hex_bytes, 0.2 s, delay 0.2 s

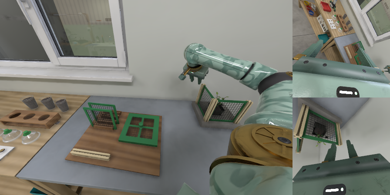R 292 274 559, 42 82 40, -69 0 73, 33. L -403 98 -186, -40 50 77, 66 -42 62, 110. Base. Head -42 35. Camera 523, 0 58 82, 100 0 0

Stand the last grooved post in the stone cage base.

9998DE7586E3808684AC1800800800800800800000800800800800800
